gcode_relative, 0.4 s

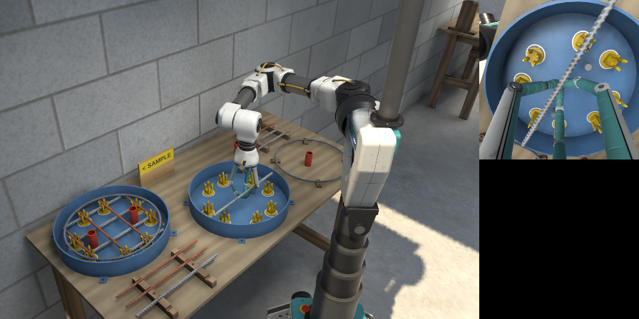R 360 -132 86, 0 0 -100, 78 -63 0, 0, tips 0 -3 199, 4 4 199, -4 4 199. Base. Camera 354 1059 1073, 2 -82 -57, -100 -5 4

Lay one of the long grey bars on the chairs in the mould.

G91 G1 X-7.0 Y-18.2 Z-22.3 A0.0 B0.0 C0.0 S12.5
